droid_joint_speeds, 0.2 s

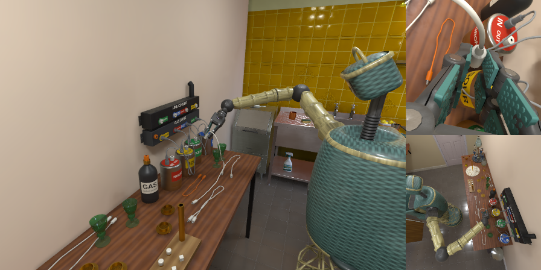R joints 133 56 44 100 -35 -44 98, 804 -262 319, 29 64 -71, 93 -2 37, 16. Torso joints 684. Base. Camera 256 916 804, 42 -84 -35, -89 -45 1

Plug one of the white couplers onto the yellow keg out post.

[0.02, -0.10, -0.31, -0.31, 0.38, 0.11, 0.92, 1.00, 0.001, 0.000, 0.000, 0.00]
